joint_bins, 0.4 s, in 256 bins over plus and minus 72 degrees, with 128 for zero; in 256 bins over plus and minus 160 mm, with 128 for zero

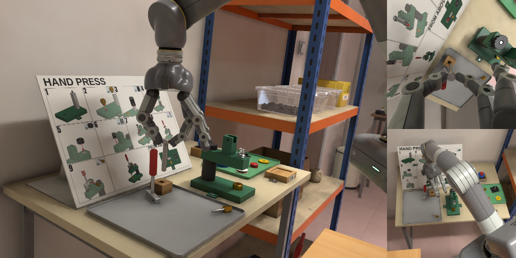R joints -27 33 -35 95 2 71 144, 621 5 143, -4 0 -100, -100 -1 4, 16, tips 0 -22 175, 30 98 175, 0 18 177, -30 95 176. Torso joints 705. Camera 508 816 343, 6 -98 -21, -99 -8 9

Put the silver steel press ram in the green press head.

125 108 128 133 109 141 104 3 128 128 128 128 128 128 128 128 128 128 128 128 128
